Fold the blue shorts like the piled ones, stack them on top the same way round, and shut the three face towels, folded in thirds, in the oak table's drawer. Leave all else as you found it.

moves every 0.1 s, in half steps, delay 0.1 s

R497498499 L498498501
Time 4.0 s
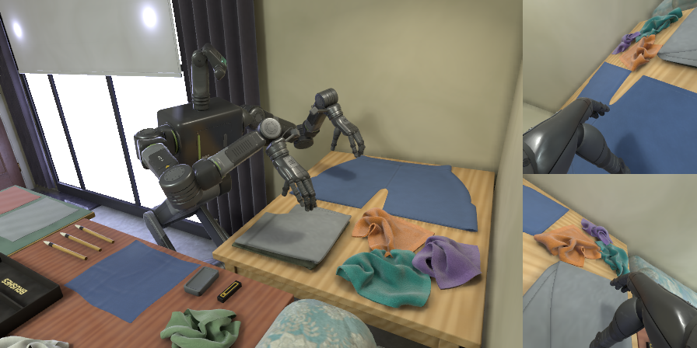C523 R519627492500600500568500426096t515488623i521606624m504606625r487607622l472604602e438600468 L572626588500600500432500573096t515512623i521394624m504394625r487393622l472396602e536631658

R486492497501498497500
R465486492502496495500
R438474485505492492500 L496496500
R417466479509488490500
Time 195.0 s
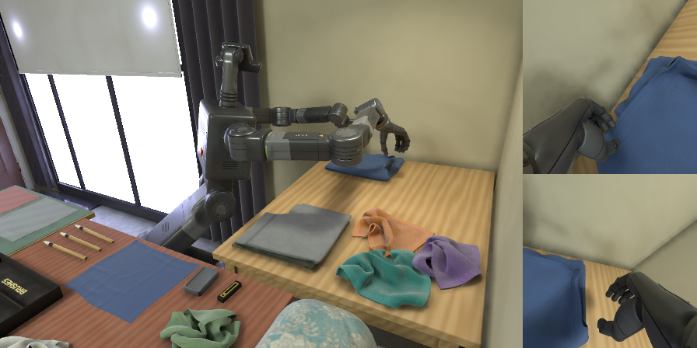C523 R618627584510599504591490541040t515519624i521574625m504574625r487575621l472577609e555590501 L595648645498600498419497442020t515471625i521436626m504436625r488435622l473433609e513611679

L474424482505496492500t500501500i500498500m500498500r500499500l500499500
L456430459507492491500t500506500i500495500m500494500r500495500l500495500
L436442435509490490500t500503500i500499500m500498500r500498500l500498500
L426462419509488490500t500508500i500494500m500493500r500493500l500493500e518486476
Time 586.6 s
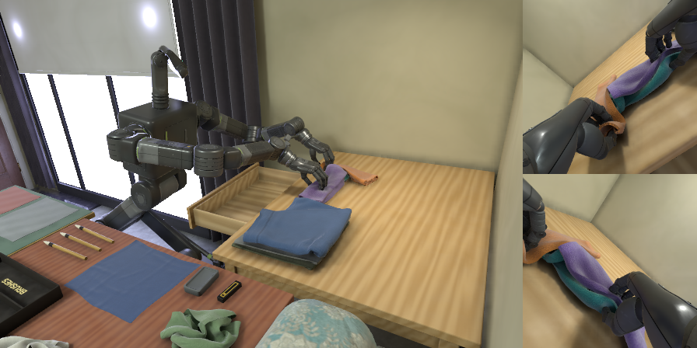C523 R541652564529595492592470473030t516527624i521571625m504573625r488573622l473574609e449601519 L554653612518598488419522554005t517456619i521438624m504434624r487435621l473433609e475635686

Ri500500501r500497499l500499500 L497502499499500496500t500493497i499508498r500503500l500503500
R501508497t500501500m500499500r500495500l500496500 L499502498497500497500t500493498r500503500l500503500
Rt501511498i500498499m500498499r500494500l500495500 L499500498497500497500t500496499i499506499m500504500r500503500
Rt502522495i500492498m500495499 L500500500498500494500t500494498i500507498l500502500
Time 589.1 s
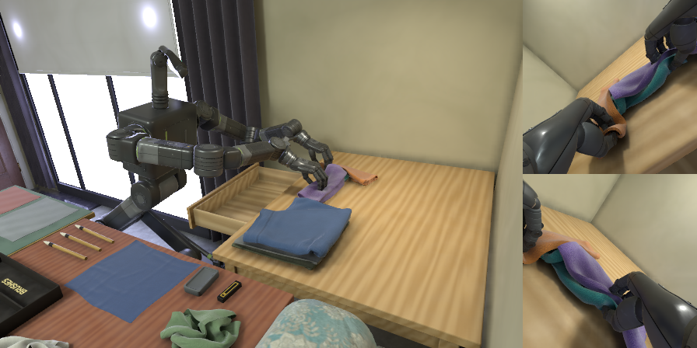C523 R542652564529595492592470474014t517539623i521567625m504568625r487567622l472565609e449602519 L554653612525596484421530553006t516460623i521440625m504438625r487443621l473442609e472637688

Rt501520491i500487496m500494498 Lt500499500
Rt501520491i500486496m500493498
Ri499487496m500494498 Lt499500500
Rt501518492 Li500502500
Lt499501501i500501500m500501500
hold
Rt501517492 Lt500501501r500501500l500501500
Lr500502500
Rt501517493 Ll500502500
hold
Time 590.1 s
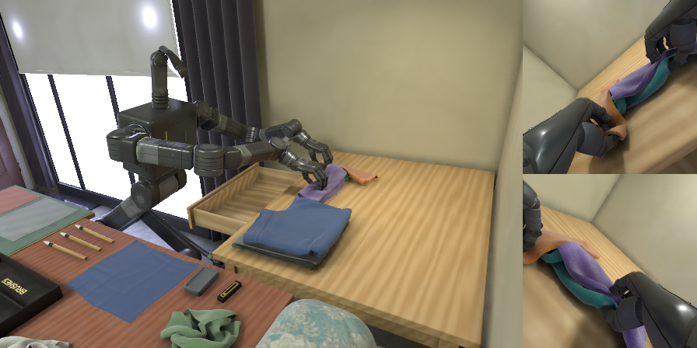C523 R542652564529595492592470474011t517541622i521567625m504568625r488567622l472565609e449602519 L554653612525596484421530553008t515463624i521441625m504438625r487445622l473444609e472637688

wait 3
Rt501516493i500488497
hold
Rm500495499
Rt501515494
hold
hold
Ri500488497
Rt499501500i500496499m500499500r500498499 Lt500501500l500499500
Rt500514494i500489497m500495499r500497499 Li500501500m500502500r500499500l500498500
R499512496t502528485i499481494m501491497r500495498 Lt500502500m500503500r500497500l500496500
Rt503533481i499478492m501489496 Lr500496500l500496500
hold
Lt499501500i500501500m500503499
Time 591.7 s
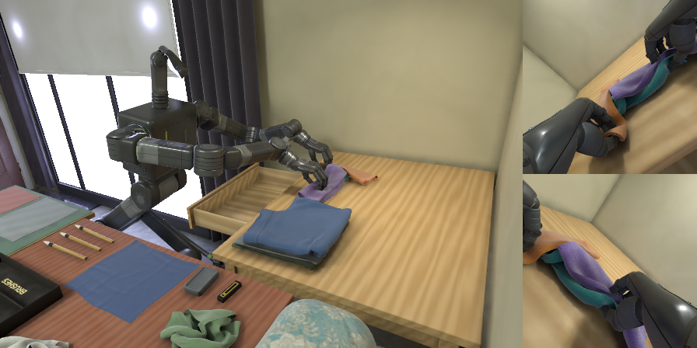C523 R542652564529595492592470474009t517543622i521567625m504568624r487566621l472565609e449602519 L554653612525595484421530553010t515465624i521441625m504439626r487442621l473440609e472637688

Rt504530482 Lm501504499
Rt503529483i500479493m500490497l500499500
Rt499504499i500495499m500498500r500499500l500500499
Rt501517493i500488497m500494499r500498500l500500499 Lm500504499
Rt503528485i499481494m500491497r500496499l500501500 L497504499
Rl500500501 Lm500504499
Rt502526486i499482494 Lt500499500
Ri500482494 Lm500504498
Rt503525487
Rm501492498 Lm500504498
hold
Rt502525487 Lm500504499
hold
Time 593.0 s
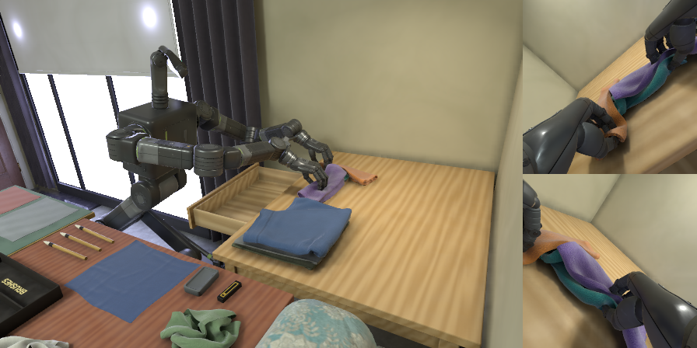C523 R542652564529595492591470473010t517543622i521567625m504568625r487566621l473565609e449602519 L554653612525595484421530553008t515465625i521442626m504442625r487441622l473439609e472637688

hold
hold
Rt502524487
Ri499483494
Lm500504498
hold
Rt502525487i500482495 Lt500499500i500499501
Rt502526486i500482494m500491497
hold
hold
Li500499500
hold
hold
Lt500499499i500499500
hold
Lm501503499
Li500499500
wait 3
Lt500499500
Lm500503500
Lm499503500
hold
Lt500498500
hold
hold
Lm501502499
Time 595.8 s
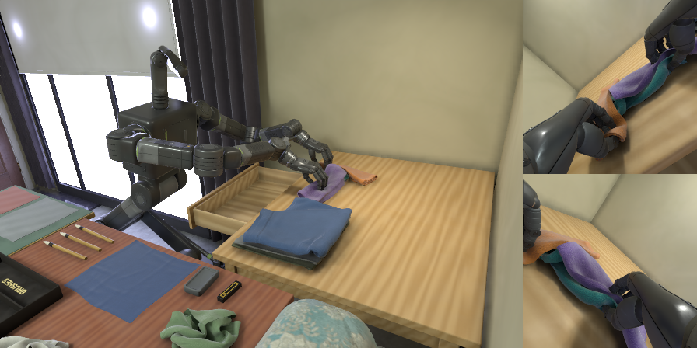C523 R542652564529595492592470473009t517543622i521567625m504568625r487566621l473565609e449602519 L554653612525595484421530553008t515465624i521441625m504442625r487441622l473439609e472637688

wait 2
Li501500500m500502499
Rt499501500i500496499m500499500r500499500 Lt500497499i500501499r500505500l500505500
Rt501515494i499489497m500495499r501498500 Lt500492498i500504499r500506500l500506500
Rt503529484i499480494m500490497r501496499 Lt501488496i499506498m500504499
Rt504534479i499477492m500488496r501494498 Lt502484494i499508497m500505498
hold
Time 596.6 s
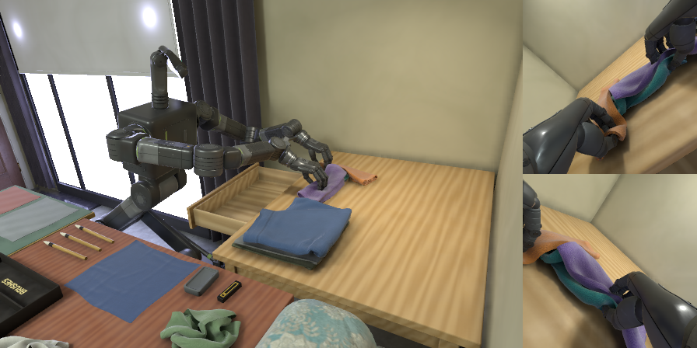C523 R542652564529595492592470473010t517543622i521568625m504568625r488566621l473565609e449602519 L554653612525595484421530553005t515462624i521443625m504442625r487446622l473445609e472637688

Rr500495499 Lt501487495i500506498
hold
Ri500477492
Rt504533480 Lt501488496m500504499
Rt500505498i500494499m501497500r500499500 Lt501489496
Rt502521490i500485496m501493498r500497499
Rt504534479i499477492m501488496r500495499
Lt501490497i500505499
Lt501491497
hold
Rr501495498 Lt501492497r500502500l500501500
Lt500493498i499503499
Lt500494498m500503499
Lt500495498i500502499
Rr500496499
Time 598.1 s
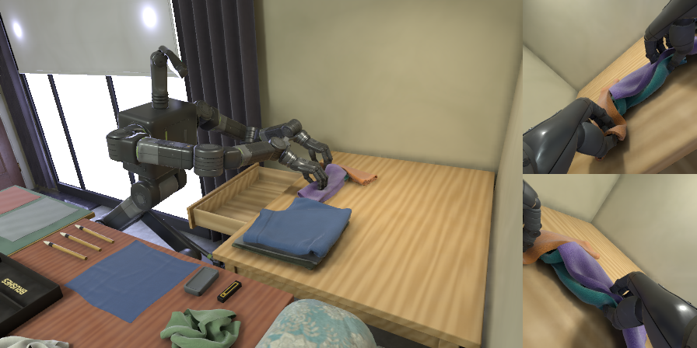C523 R542652564529595492592470474009t517544622i520568625m504568625r488565621l473565609e449602519 L554653612525595484421530553005t515463624i521443625m503442625r487447622l473446609e472637688

Lt501495499
Lt501492498i500503499
Lt501489497i500505499m501504499
Lt501490497
Lt501492498i499504499
Lt500494498m500503499
Lt500495498i500502499
Lt500496499
Lt500497500i500501500m500502500
hold
Lt500497499
Lm500503499r501502499l499501500
hold
Lt500497499l500501500
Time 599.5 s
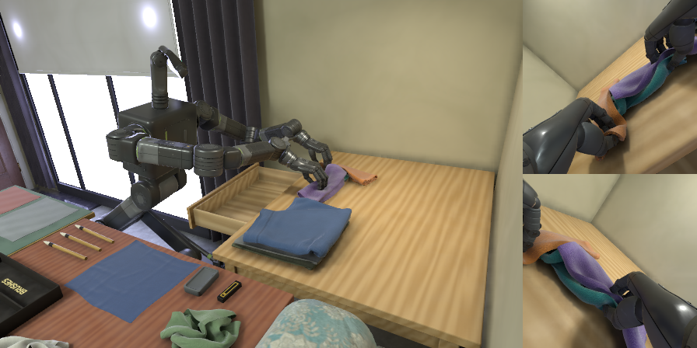C523 R542652564529595492592470474009t517544622i520568625m504568625r488565621l473565609e449602519 L554653612525595484421530553006t515463624i521443626m504442626r487448622l472446609e472637688

hold
Lt500498500
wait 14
Rt499501500i501496499m500499500r500500501 Lm500502500
Rt501515493i500488497m500495499r500498500 Lr500499500l500498500
Rt503530483i500480493m501490497r500496499 Lt500499500r500496500l500496500
Rt504535478i500476492m501488496r500494498 Lr500496500l500495500
Lt500498499i500502500
Lm500503499
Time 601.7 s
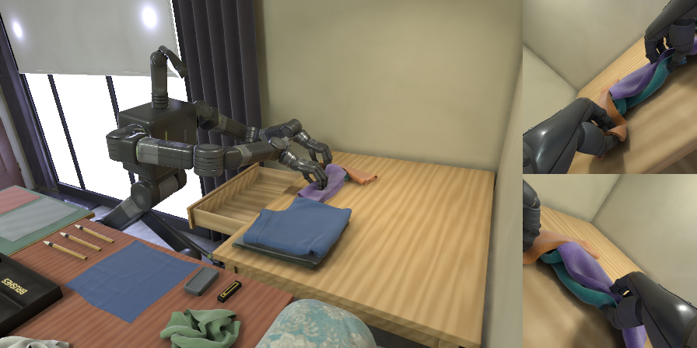C523 R542652564529595492591470474009t517544622i521568625m504568625r488565621l473565609e449602519 L554653612525595484421530553006t515464625i521443626m504442626r488445621l473443609e472637688

Ri498477492
Lt500497499
Lt500496499i500502499m501504499
Rt504533479
hold
Lt500495499m500504499
Lm500505499
Lm500505498
Lt500495498
Lt500494498
Lm500505498
Li500503499
Lt500493498m500506498
hold
Lm501506498
hold
Lt500492498
hold
Lm500506497
hold
Lm500507497
Lt500492497
hold
Lt500491497
Li500504499
Lm501508497
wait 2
Lt499490498
hold
Lt499490497i499503499
Lt499490497
Lm500508496
hold
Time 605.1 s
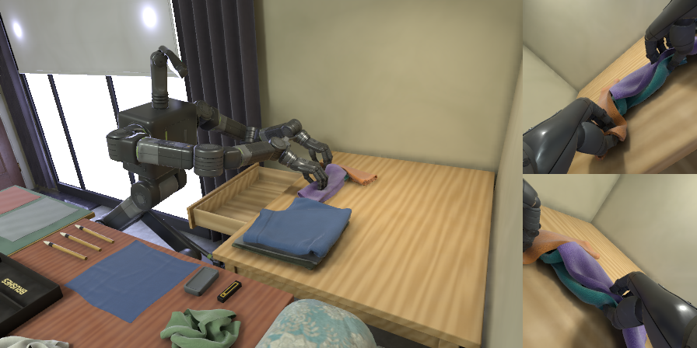C523 R542652564529595492592470474009t517545622i520568625m504569625r487565621l473565609e449602519 L554653612525595484421530553004t515463625i521444626m504444626r488444622l473442609e472637688

Li500504499
Lt500490496m500509496
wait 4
Lt500489496i500504498
hold
hold
Lt500488497
Rt499501500i500496499m500498500r500499500l500501500 Lt502482493i499508497m501507497r500505500l500505500
Rt501515493i500488497m500494498r500498500 Lt504469485i499516493m501509496l500506500
Rt503529483i500480493m501490496r500496499 Lt507458475i498523489m501513494r500505500
Rt504535478i500476492m501488496r501494498
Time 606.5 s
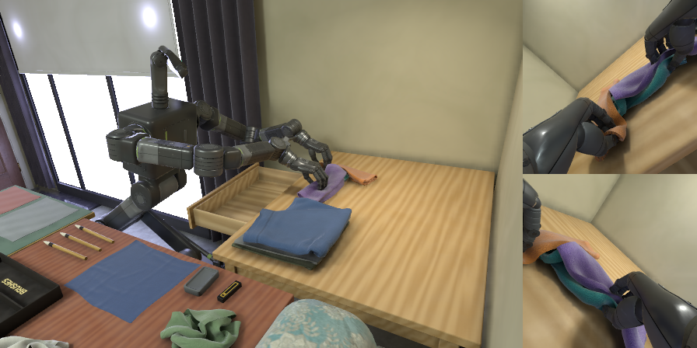C523 R542652564529595492592470474011t517543623i520569625m504569625r487565621l473566609e449602519 L554653612525595484421530553002t515461624i521445625m504444625r488447622l473446609e472637688

hold
Ri499477492r500495499 Ll500501500
Lr500502499
Li497523489
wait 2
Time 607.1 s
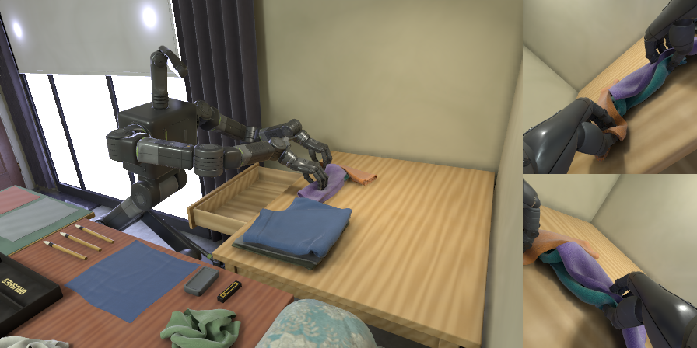C523 R542652564529595492591470474009t517545622i521568625m504569625r487565621l473566609e449602519 L554653612525595484421530553000t515459623i522445625m503444625r487449622l473448609e472637688

Lm502514493
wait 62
R497506497 L497498499501498502500
R495500498 L496492500501498504500
R492490497501502504500 L493484498501496504500
R490482497r501494498 L490476497501496504500
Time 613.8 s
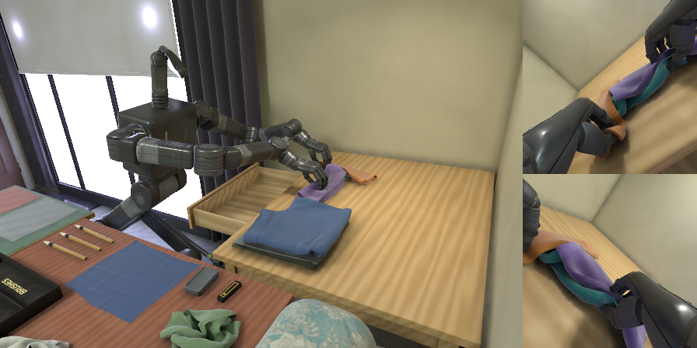C523 R542652564529595492592470473009t517545622i521568625m504569625r487565622l473566609e449601519 L554653612524596485420529552000t515459623i521445625m503444625r487450622l473448609e473637688

R490476497502500506500 L490470497501494504500
R490472497 L490468497504494505500r500501500
R491470499502500506500 L490470497505494507500
R491472499 L490472497505492507500
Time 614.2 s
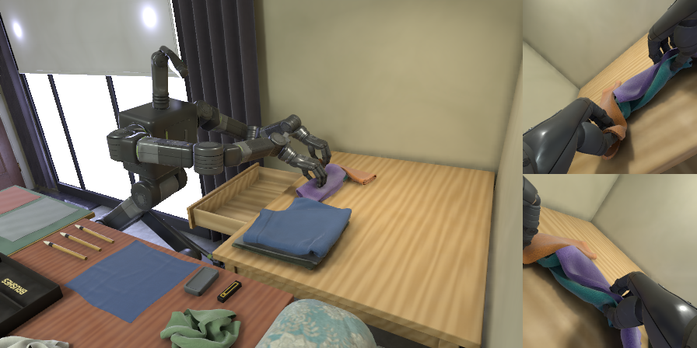C523 R541648564526596492592472473009t517545622i521568625m504568625r488563621l473566609e449599518 L553648612522597487417526550000t515459623i521445625m503444625r487450621l473448609e475635687

R491476499501500504500r500496499 L490476497503492507500
R491482499501500504500 L492482497
Rr500496499 L495488498501498502500
R497492499
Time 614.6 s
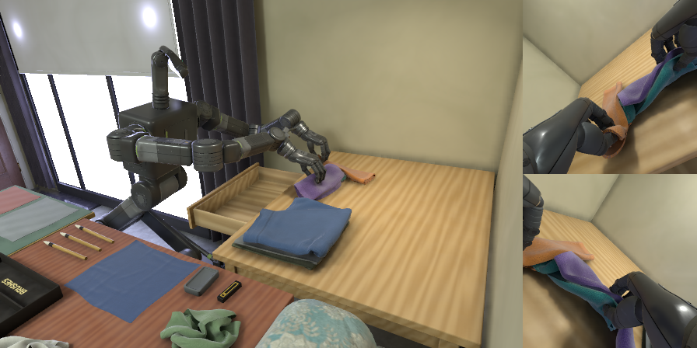C523 R539644564524597493593475473008t517545622i521568625m504568625r488563621l473566609e449596517 L551644611519598490414521547000t515459623i521445625m503444625r487451622l473448609e477634685

Rr500495499
hold
Rr500497499
Rr500499500
hold
Rr501498499
Rr501499499
Rr501498499
Rr500495498
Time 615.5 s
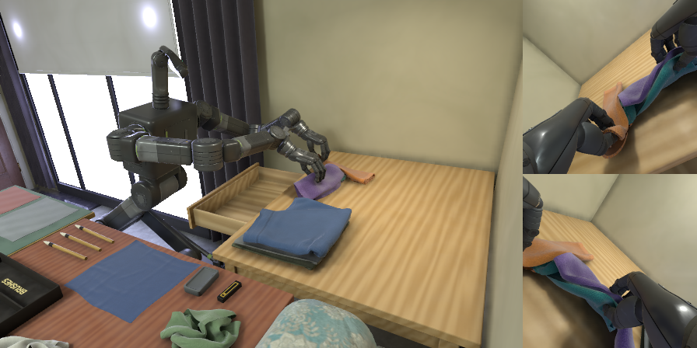C523 R539643564524597493593475473008t517545622i521568625m504568625r487562621l473566609e449596517 L551644611519598490414521547000t515459623i521445625m503444625r487451622l473448609e477634685

hold
hold
hold
hold
hold
L497496499
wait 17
B497500500
B486501500
B471503501
B459504501
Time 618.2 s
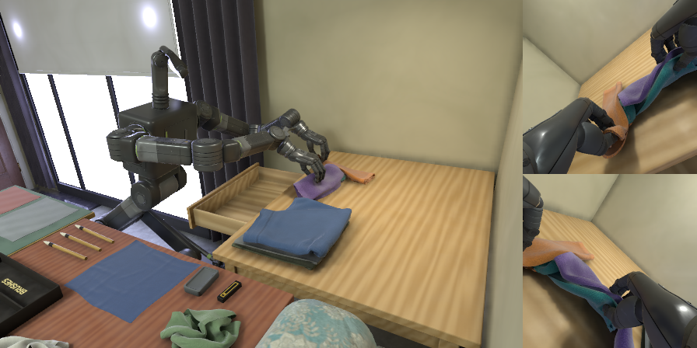C523 R539644565523597494593476473008t517545622i521568625m504568625r487562621l473566609e447596518 L550644612518598490414521547000t515459623i521445625m503444625r487451622l473448609e476633686

B457504501
B465503501
B481501500
B488500496
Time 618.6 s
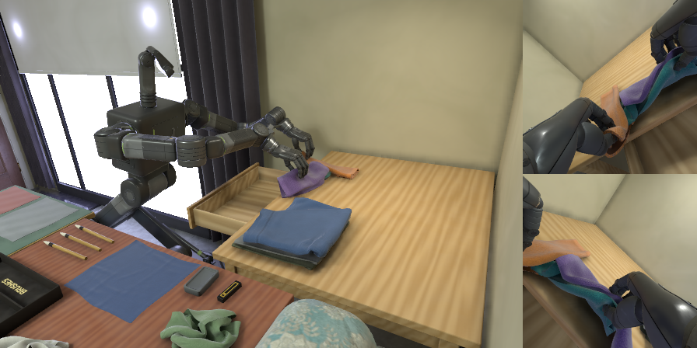C523 R523642575524597493593475473008t517545622i521568625m504568625r487562621l473566609e433595526 L534643622519598490414522546000t515459623i521445625m503444625r487451622l473448609e461633695

B480501489
B464502481
B452503476
B448503476
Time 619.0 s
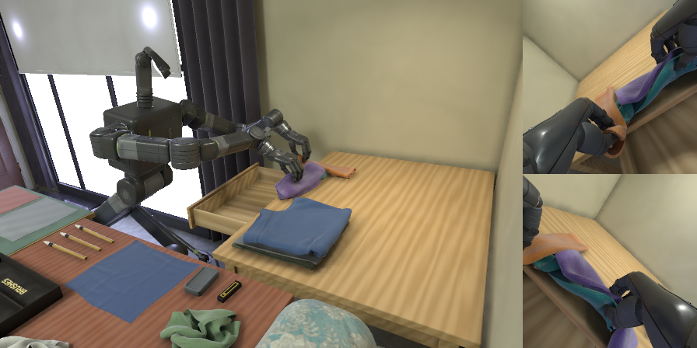C523 R514645573523597493592476469008t517545622i521568625m504568625r487562621l473566609e417595530 L527645619517598489416520550000t515459623i521445625m503444625r487451622l473448609e453633697

B455503480
B471502486
hold
Lt506461476
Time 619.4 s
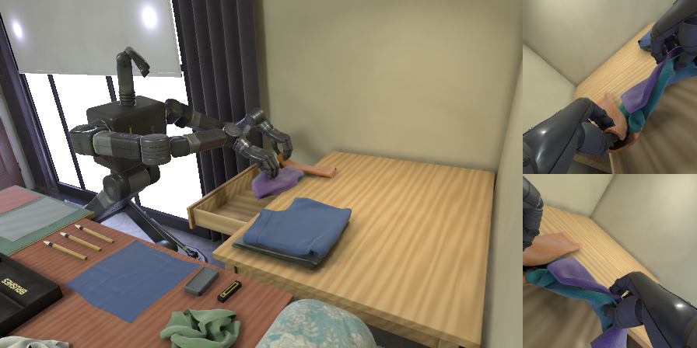C523 R495642575524597491590475465008t516545622i521568625m504568625r487562621l473566609e403596535 L511643621518598488418522554000t515459623i521445626m503444625r487451622l473448609e445634699

hold
hold
Li499524488
hold
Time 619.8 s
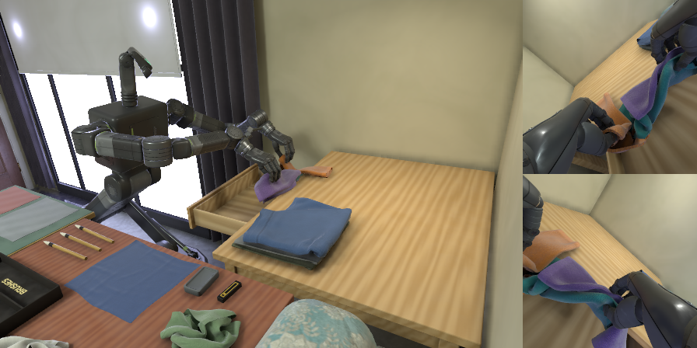C523 R498644573523597492590476465008t516545622i521568625m504568625r487562621l473566609e403596534 L514644619517598488418521554000t515459623i521445626m503444625r487451622l473448609e446634698

hold
hold
hold
hold
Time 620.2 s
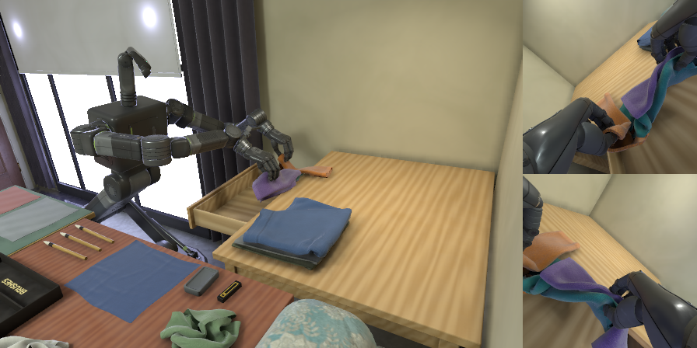C523 R497644573523597491590476465008t516545622i521568625m504568625r487562621l473566609e403596534 L513644620518598488418521554000t515459623i520445626m503444625r487451622l473448609e446634699

hold
hold
hold
hold
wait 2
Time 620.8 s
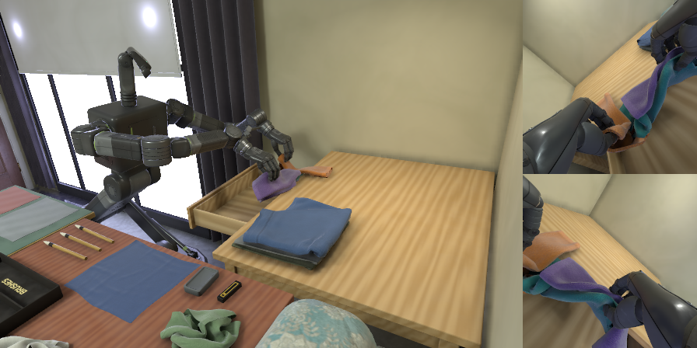C523 R497644573523597491590475465008t516545622i521568625m504568625r487562621l473566609e403596534 L513644620518598488418521554000t515459623i520445626m503444625r487451622l473448609e446634699

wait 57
R490502495 L490500495
R483506489501498502500 L481504490500498500500
R473510485 L473510485500496500500
R469512482501498504500 L467514483500494500500
R465516481501498504500 L465518481
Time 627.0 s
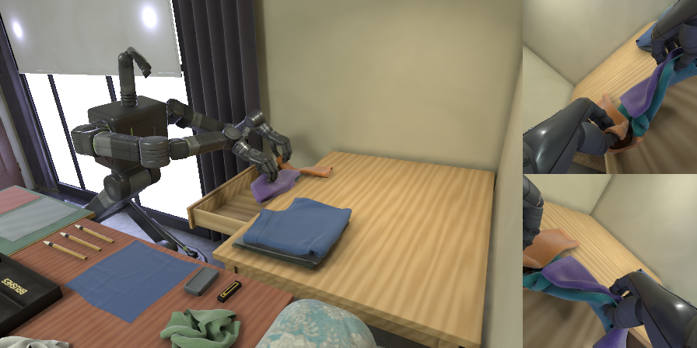C523 R495645572522597492591476466008t516545622i521568625m504568625r487562621l473566609e401596532 L510645618518598488418521553000t515459623i520445626m503444625r487451622l473448609e445635699

R466518479501496504500 L465518481500496500500
R466520479501496504500 L466520479503496501500
R466522479501498504500 L466520479503494501500
R466522479501498504500 L466522479
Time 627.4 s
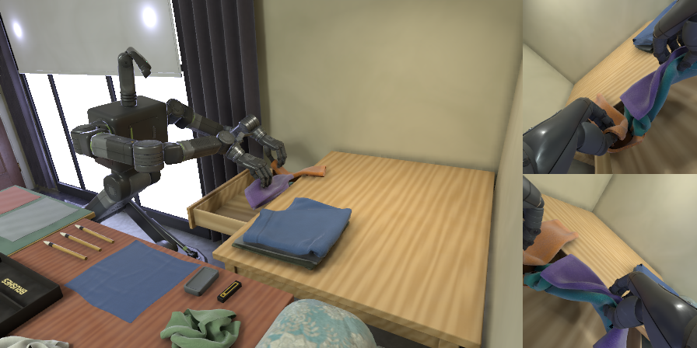C523 R488649568520598493592478467008t517545622i521568625m504568625r487562621l473566609e398597525 L504649615518598489416521550000t515459623i520445625m503444625r487451622l473448609e443638697

R468522478m500489496 L467522481501496504500
R470522479501498504500 L467524483
R470524484 L470524484501498504500
R472528487501500504500 L472526487501498504500
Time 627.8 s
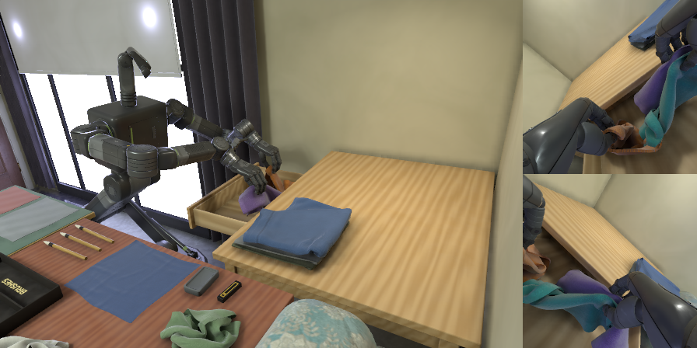C523 R482654564518598494593481468008t517545622i521568625m504568625r487562621l473566609e393600519 L497654611516598491414519548000t515459623i520445625m503444625r487451621l473448609e441642694

R474528493 L474526493503498503500
R477530496501500502500 L473528498503498503500
R478528500 L475530501501500504500
R481526501 L475528503501500504500
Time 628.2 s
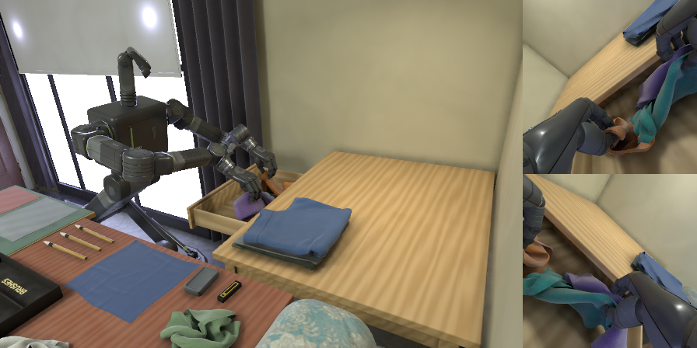C523 R477660563517598494593482468008t517545622i521568625m504568625r487562621l473566609e391603517 L492660610514599493413516547000t515459623i520445625m503444625r487451621l473448609e439645695

R486520501 L483520505501500504500
R492512501 L488510502
hold
hold
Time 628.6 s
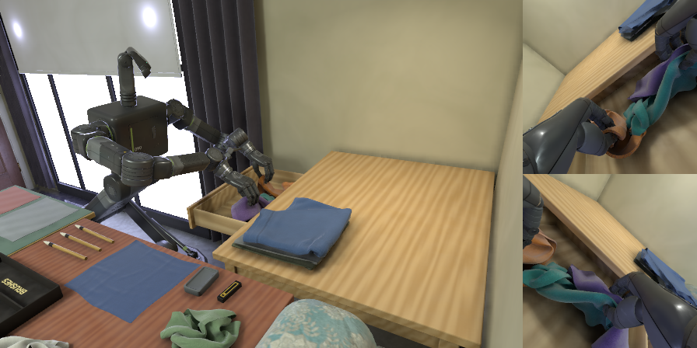C523 R475664563517598494593482468008t517545622i521568625m504568625r487562621l473566609e390605516 L490664610512599493413514547000t515459623i520445625m503444625r487451621l473448609e437646696

hold
hold
hold
L500498500
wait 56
R496498500
R493500503 L495502504
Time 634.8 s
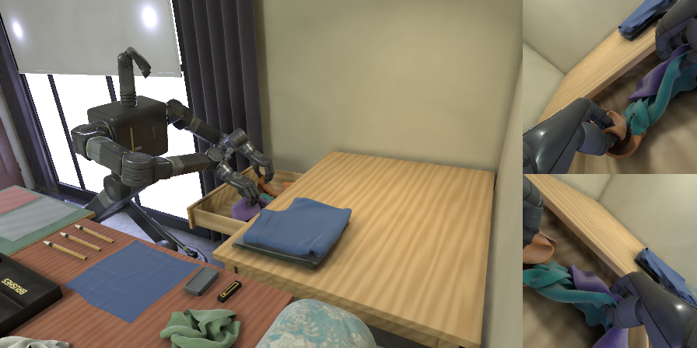C523 R475664563517598495593482468008t517545622i521568625m504568625r487562621l473566609e390605516 L490664610512599493413514547000t515459623i520445625m503444625r487451622l473448609e437646696

R487506505 L492506507503500501500
R483512511 L487512511503500503500
R477516513 L484516513504500505500
R475516514 L481518516502500506500
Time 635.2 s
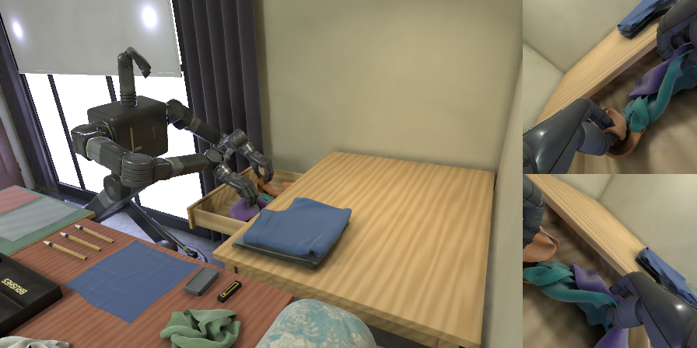C523 R474666564517598495593482469008t517545622i521568625m504568625r487562621l473566609e390606516 L489666612511599494413513548000t515459623i520445625m503444625r487451622l473448609e437646697

R473516515 L481516516502500506500
R473516515 L481516516502500506500
R473516515 L482514515505500507500
R475514514501500502500 L482514515505500507500
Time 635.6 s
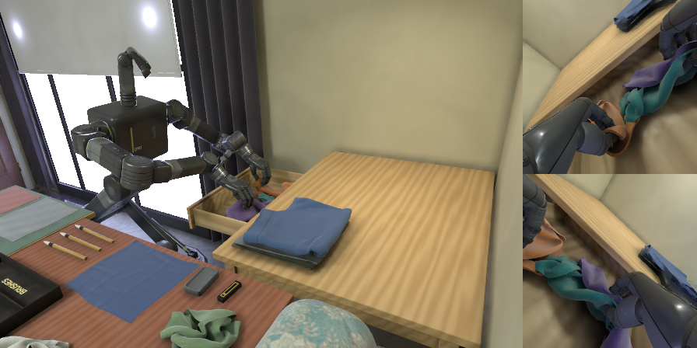C523 R469669567517598494593482469008t517545622i521568625m504568625r487562621l473566609e390608516 L485669615508600496413509548000t515459623i520445625m503444625r487451622l473448609e434646700

R474512516 L482514515505500507500
R474512516501500504500 L482514515503500507500
R473514515 L482512515503500507500
R472514515501500504500 L482510515505500507500
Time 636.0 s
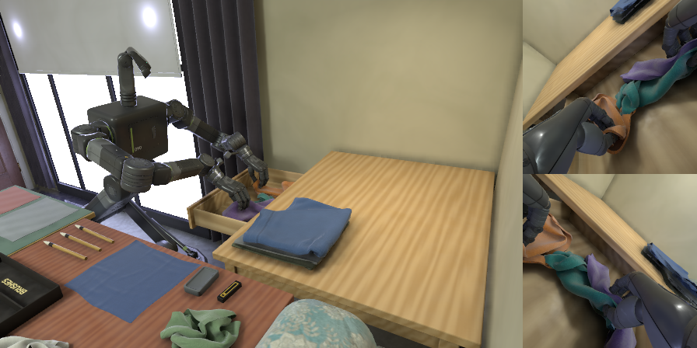C523 R465672570516599495593483468008t517544622i521568625m504568625r487562621l473566609e389610517 L482673618503600499412503548000t515459623i520445625m503444625r487451622l473448609e433645702

R472512515 L482510515505500507500
R477510513501500502500 L484508513505500507500
R483506511501500502500 L487506510
R490504506l500499500 L491500505501500504500
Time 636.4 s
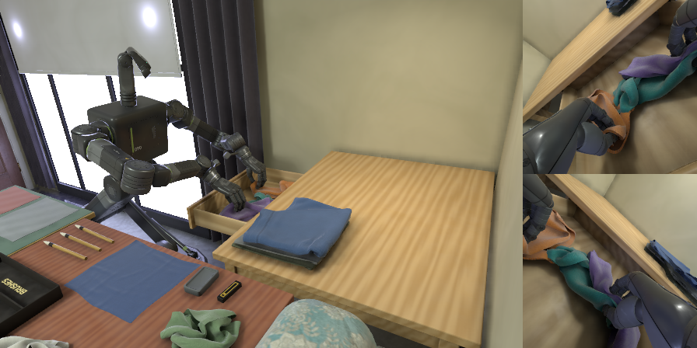C523 R460675573514599495594485468008t517544622i521568625m504568624r487562621l473566609e389612517 L479675621498600501412498548000t515459623i520445625m503444625r487451622l473448609e432645705

R494500502
hold
hold
hold
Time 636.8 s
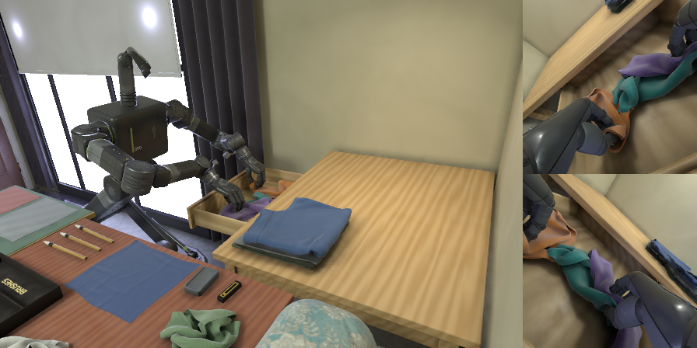C523 R459676574514599495594485468008t517544622i521568625m504568624r487562621l473565609e389613517 L478676622497600502412496548000t515459623i520445625m503444625r487451622l473448609e432645705

L497498499
R497498499
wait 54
R500498504 L500498504
R502498510500502500500 L502498512503498503500
R505500517 L505500519504498505500
R507500523499504498500 L507500523503498507500
R508500525499504498500 L508500525503498507500
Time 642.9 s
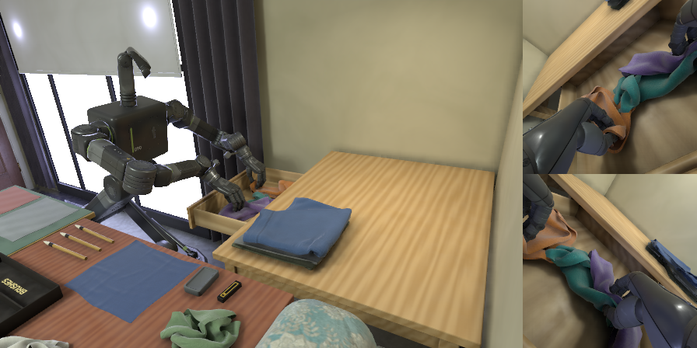C523 R460676576514599495593485468008t517544622i521568625m504568624r487562621l473565609e391613520 L479676624494600503412494547000t515459623i520445625m503444625r487451622l473448609e432643707

R508502525499506498500 L508502525503498507500
R509504524499506498500 L506504526505498507500
R509506522501506497500 L506506526504496505500
R507506519501504497500 L506506521
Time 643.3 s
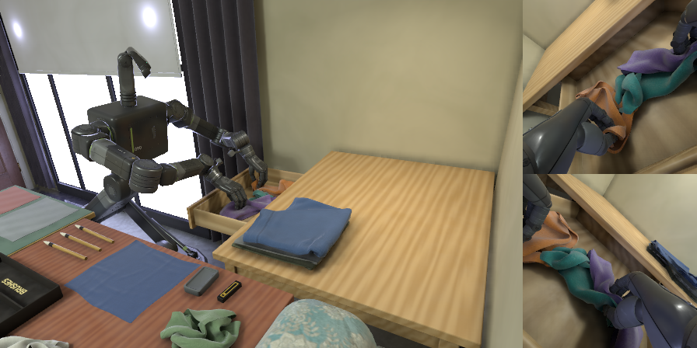C523 R461676580515599494592484465008t516544622i521568625m504568624r487562621l473565609e394614524 L480677629490599505412489546000t515459623i520445625m503444625r487451622l473448609e432641709

R504508516499504498500 L504506516501498504500
hold
hold
hold
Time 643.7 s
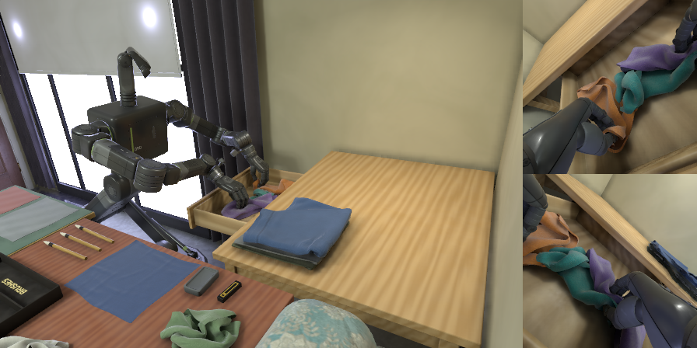C523 R463677583516598493591482462008t516544622i521568625m504568624r487562621l473565609e395616528 L481678632488599506411486544000t515459623i520445625m503444625r487451622l473448609e432640710

hold
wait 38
R498500501503500503500t499496501i500499500m500501500r500502501l500501500 L498498501501500502500t506463478i499522489m501513494
R496500501t500502499i500497499m500499500r500501501 L498498501503500503500t504475488i500514493m501508496r500497500l499497500
R494498500505500507500t499499500 L498496501504500505500t501496498i500501498m501500499r500491500l500494500
